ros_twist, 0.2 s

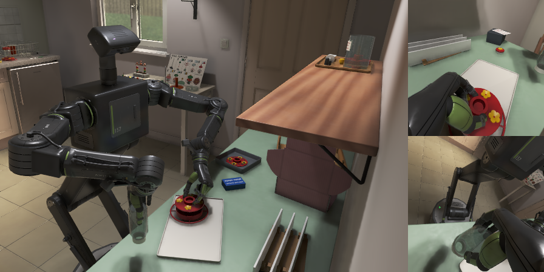R 404 -284 156, 0 -1 -100, -82 57 -1, 47, tips 16 17 124, 21 79 126, 4 80 126, -12 72 122, -27 74 109. L 419 -17 67, -18 -61 -77, -96 28 0, 23, tips 15 -20 124, 15 -72 125, 6 -44 65, -10 -42 57, -22 -42 52. Base. Camera 945 -851 741, -46 80 -39, 86 51 4

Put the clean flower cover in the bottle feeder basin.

right_twist: {linear: {x: 0.000, y: 0.000, z: 0.000}, angular: {x: 0.00, y: 0.00, z: 0.00}}
right_gripper: {position: 0.032}
right_thumb: {thumb_x: 0.000, thumb_y: 0.000, thumb_z: 0.000}
right_index: {index_x: 0.000, index_y: 0.000, index_z: 0.000}
right_middle: {middle_x: 0.000, middle_y: 0.000, middle_z: 0.000}
right_ring: {ring_x: 0.000, ring_y: 0.000, ring_z: 0.000}
right_little: {little_x: 0.000, little_y: 0.000, little_z: 0.000}
left_twist: {linear: {x: 0.002, y: 0.004, z: -0.024}, angular: {x: 0.00, y: 0.00, z: 0.00}}
left_gripper: {position: 0.008}
left_thumb: {thumb_x: 0.000, thumb_y: 0.000, thumb_z: 0.000}
left_index: {index_x: 0.000, index_y: 0.000, index_z: 0.000}
left_middle: {middle_x: 0.000, middle_y: 0.000, middle_z: 0.000}
left_ring: {ring_x: 0.000, ring_y: 0.000, ring_z: 0.000}
left_little: {little_x: 0.000, little_y: 0.000, little_z: 0.000}
cmd_vel: {linear: {x: 0.000, y: 0.000}, angular: {z: 0.00}}
